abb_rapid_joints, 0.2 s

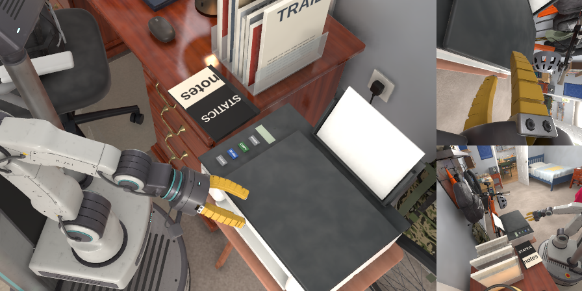R joints -1 -23 133 10 -90, 431 7 95, 87 2 -50, 50 1 87, 51. Torso joints 82. Camera 451 -405 998, -8 53 -84, 99 16 0
MoveAbsJ [-1.1,-22.9,132.6,10.5,-90.1], vmax, fine, tool0;
g_MoveTo 50.8;
Set_torso [82.0];

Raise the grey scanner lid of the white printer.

MoveAbsJ [-2.5,-21.1,132.9,8.2,-90.1], vmax, fine, tool0;
g_MoveTo 49.7;
